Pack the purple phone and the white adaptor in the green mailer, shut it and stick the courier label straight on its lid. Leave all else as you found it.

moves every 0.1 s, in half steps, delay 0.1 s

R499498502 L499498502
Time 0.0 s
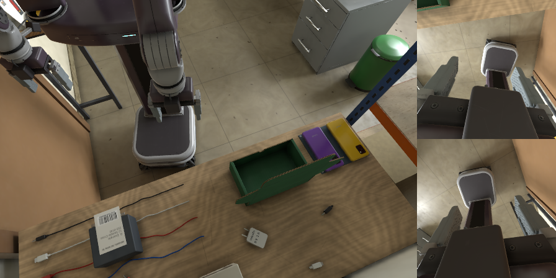C564 R384639360500600500400500496094e376521396 L479639334500600501400500496094e472532382

R499492502 L499492502
R499480502e500482500 L499478502e500482500
R501464503e500464500 L501462503e500464500
R501452503e501456503 L501452503e500456500
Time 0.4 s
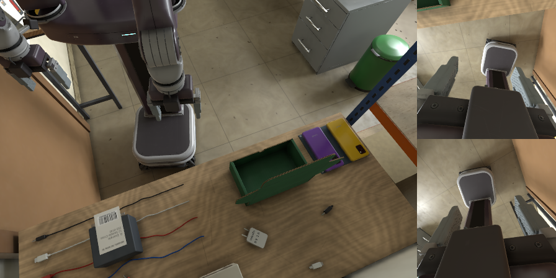C564 R384636360500600500400500496094e376520397 L479636334500600501400500496094e472530382

R501450503e500456504 L501452503e499458502
R499454502e499458502 L499454502e499458502
R499464502e501462494 L499464502e500462496
R499480502e501474487 L499480502e501474491
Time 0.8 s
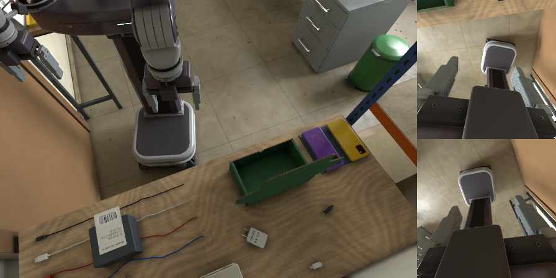C564 R384625360500600500400500496094e376510398 L479626334500600501400500496094e472521383

hold
hold
hold
hold
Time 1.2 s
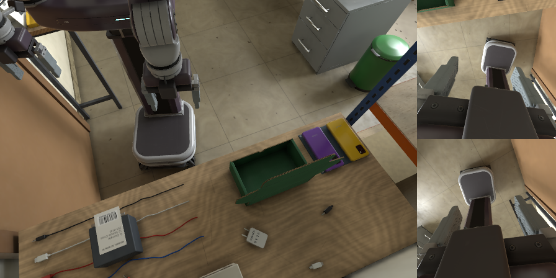C564 R384624360500600500400500496094e377507396 L479625334500600501400500496094e472517382

hold
B502503501
L499498502 B506508504
B512516507
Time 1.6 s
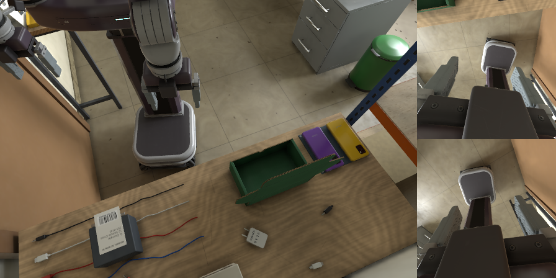C564 R384624360500600500400500496094e377507396 L479624334500600501400500495094e472517382

B518524510
B523531513
B528537516
B532543518
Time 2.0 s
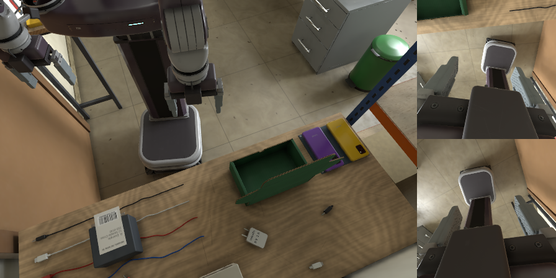C564 R399624351500600500400500493094e388507388 L495624328500600501400500492094e484517377

B535548520
B537551522
B539554523
B540556524
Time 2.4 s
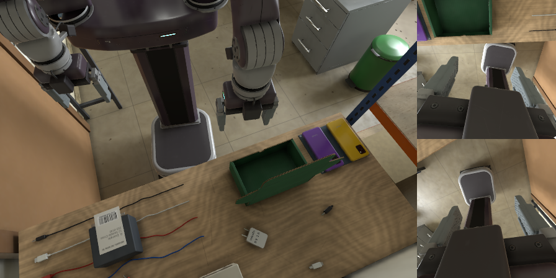C564 R426624335500600500401500486094e412507373 L523624319500600501401500486094e509517367

B541556524
B540554523
B539553522
B536549521
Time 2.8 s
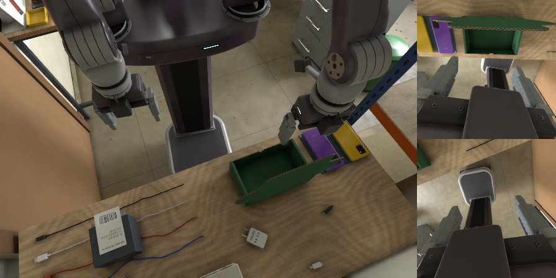C564 R460624320500600500402500479094e442507356 L558625310499600501402500479094e539517358

B533545520
B529540517
B525534514
B520527512
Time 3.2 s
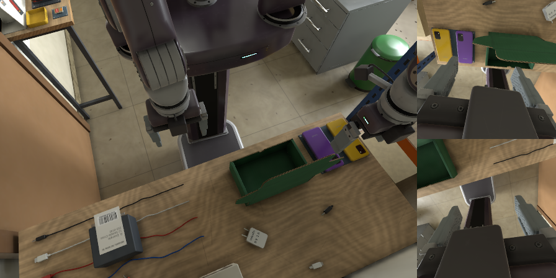C564 R486624310500600500403500474094e468507345 L585625306499600501404499473094e564517352

B514519509
B509512505
hold
hold
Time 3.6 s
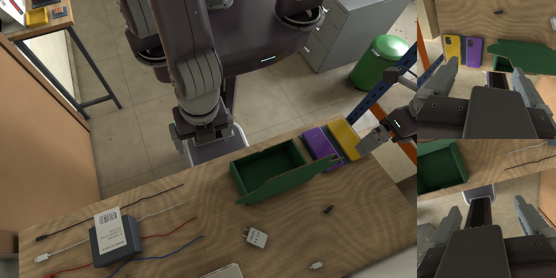C564 R497624306500600500404500472094e480507340 L595625304499600501404499471094e576517349

R496500502500498500489 L495502504
R505506503500490500500 L501522514
R515514502502480501485 L508548526500498500500
R522518499502472501500 L512572538
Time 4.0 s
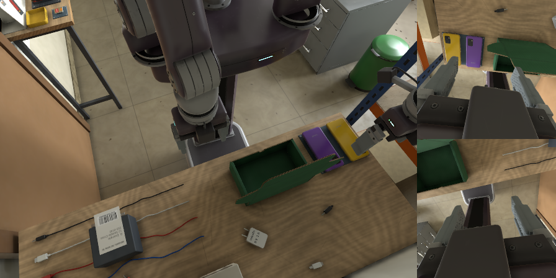C564 R497625307500600500406500467069e481507339 L594628306499600501404500471094e577518349

R526518492502468501500 L512586549498496499500
R536510464502466501500 L509588555498496499500
R545502434502466501500 L506588555498496499500
R551500416502468501500 L508590552
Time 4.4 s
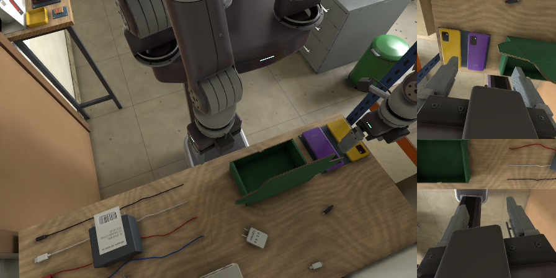C564 R504628301498600502416499445068e486511333 L597647317499600501405500468094e582525344

R551498412500468500500 L510592553498496499500
R553498410500468500500 L510590553
R550500414500468500500 L508584552498498499500
R550506418499468502500e517526473 L506568544499498497500e536560482
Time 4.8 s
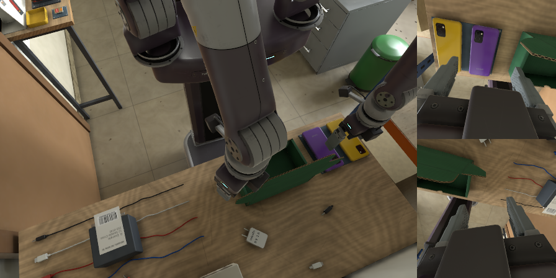C564 R516628282497600503432500426068e493518323 L599667327499600500406499466094e591539340

R547516423499468502500e533556450 L505548531e530544485
R541540433502470501500 L500524516498498499500
R535562446500474500500 L499506506
R526582465498478499500 L498498503500500500500
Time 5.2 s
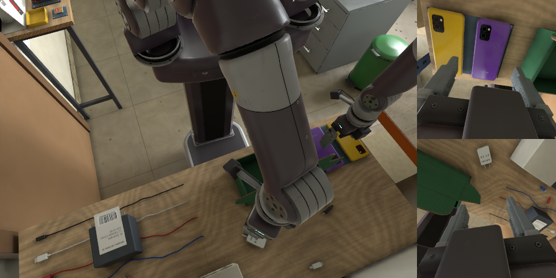C564 R526635266494600503451500413068e500531312 L600676333500600500406500465094e596548337

R517592480498482499500
R512600488498484499500
R513602489498486499500 L497498501
R512600491498486499500
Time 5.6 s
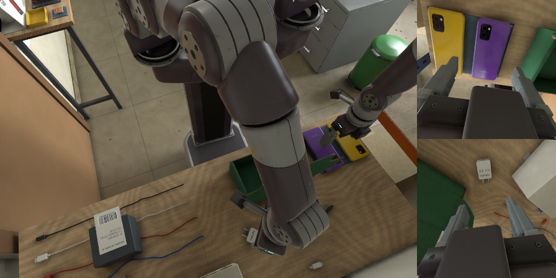C564 R531656262494600503464500407068e506548304 L600676333500600500406500465094e597548337

R512594491498486499500
R509576494498488499500
R505554496498492499500
R500526500
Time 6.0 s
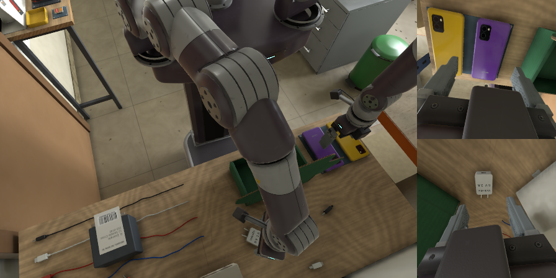C564 R533674260493600503473501404068e510565300 L600676333500600500406500465094e596548337

R499508502
hold
hold
hold
hold
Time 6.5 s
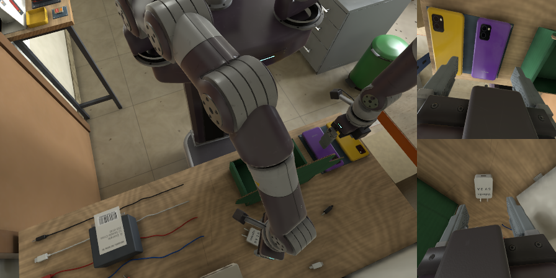C564 R534676260493600502474500404068e510569299 L600676333500600500406500465094e596548337

hold
R498496503 L499496502
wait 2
R497498501
hold
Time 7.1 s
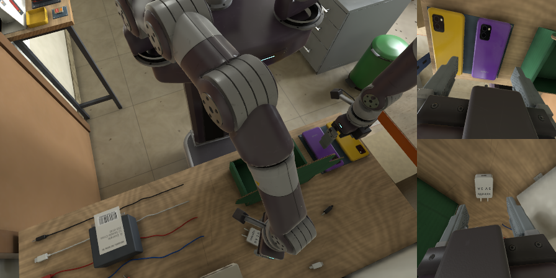C564 R534676260493600502474500404068e510568299 L600676333500600500406500465094e596548337

R499510502 L495510504
R502530504 L491530506
R505552503 L489552507500498500500
R506570501500498500500 L489570507
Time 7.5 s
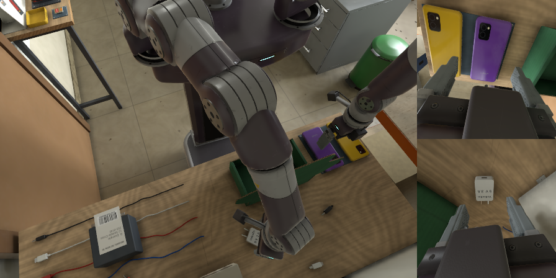C564 R534681260493600502474500404068e511572299 L599680334500600500406500465094e597551336

R505574503 L490572508
R502564504 L493562507
R499546502 L495544504
R497530501 L496528502
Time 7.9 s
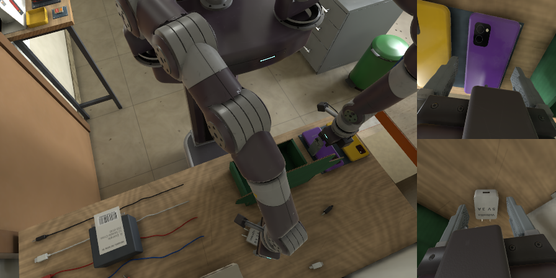C564 R535696260493600503474501403068e512587299 L597695335500600500407500464094e598566333

R497518501 L499516502
R497512501 L500510500
R499506502 L498506499
L497502501
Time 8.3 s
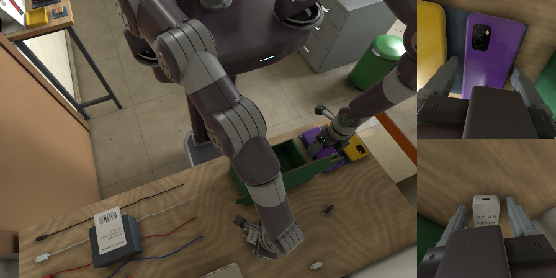C564 R535700260493600502474500403068e511593300 L597699335500600500407500464094e599571332

hold
hold
R497498501500500500460 L499498502500500500460
R497498501500500500460 L499498502500500500460
R497498501498500499460 L499498502500500500460
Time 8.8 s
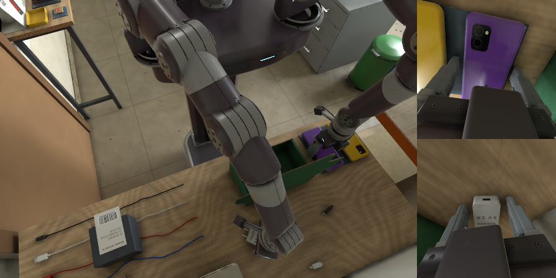C564 R535700260493600502474500403059e511593300 L597699335500600500407500464076e599572332

R498498503498500499490 L497498501500500500490
R498498503500500500490 L497498501500500500490
R499498502500500500490 L499498502500500500490
R497498501
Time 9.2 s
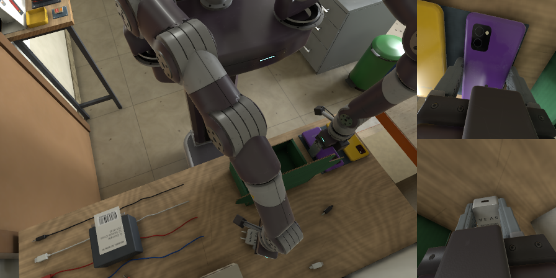C564 R535700260493600502474500403041e511593300 L597699335500600500407500464074e599572332

hold
hold
L497498501
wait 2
R499474502 L498476503
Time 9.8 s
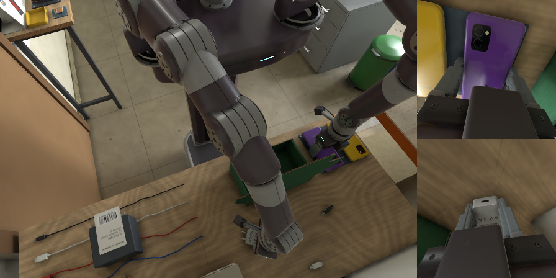C564 R535700260493600501474500403041e511593300 L597699335500600500407500464074e599572332

R499448502 L498454503500504500500
R498430503 L496442507500514500500
R495424504 L492440514500526500500
R495416504 L492438516500534500500
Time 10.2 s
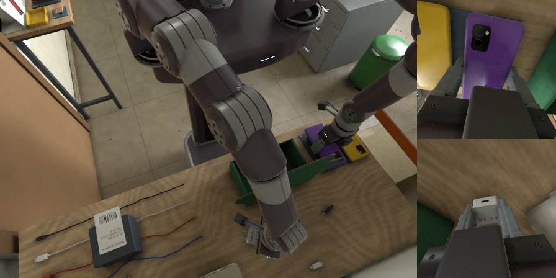C564 R535691260494600501474499403041e512583299 L597692335500600500405500469074e598564333

R493412507 L492440516501536498500
R492404509502498501500 L493450515501528498500
R491396511502496501500 L494462510500520500500
R490394513502496501500 L497478505500512500500
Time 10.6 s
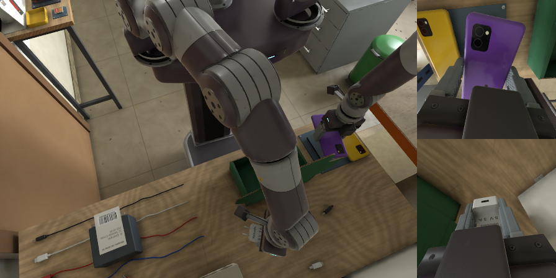C564 R535675261494600501475499403041e511564301 L596680338500600500400500491074e596552337

R490394513
R488394512502498501500
R489394510502496501500
R491394511502496501500
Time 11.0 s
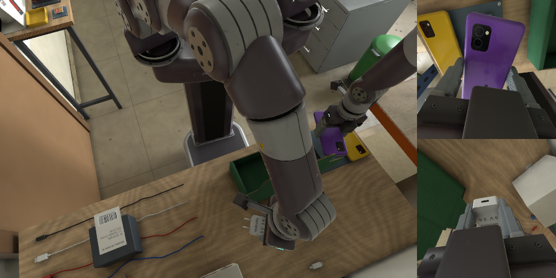C564 R533650263494600501477499403041e507545306 L596677339500600500400500498074e596550338

R490400513502496501500
R491420511
R493442507
R496468502
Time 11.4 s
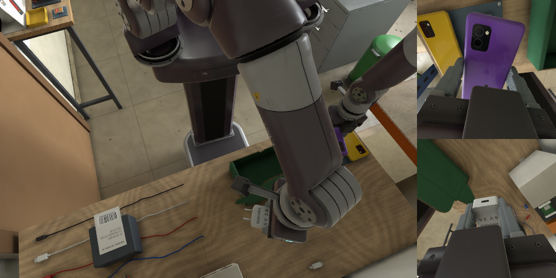C564 R531630265493600501480499402041e503532312 L596677339500600500400500498074e596550338

hold
hold
hold
hold
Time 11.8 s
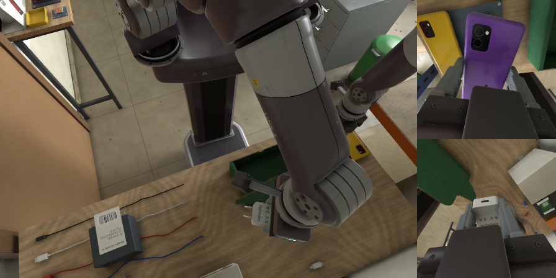C564 R531626265493600501480500402041e502530313 L596677339500600500400500498074e596550338

B491500499
B476500498
B462499497
B453499496
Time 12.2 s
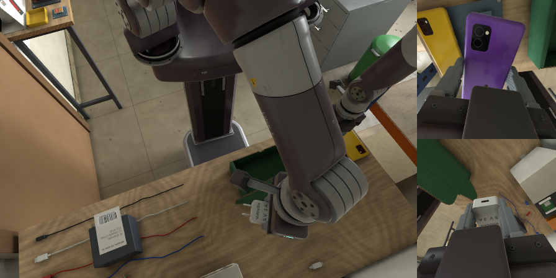C564 R530627268493600502480501402041e501530318 L595678341500600501400500498074e595549342

B451499496
B458499496
R501504491 B472499497
hold
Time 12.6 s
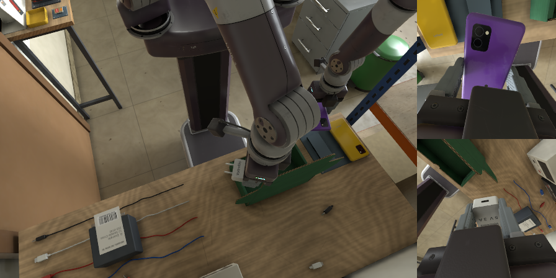C564 R521625290493600501479499402041e494530337 L587676362500600499400500499074e588550360

hold
hold
hold
L495494511500500500500
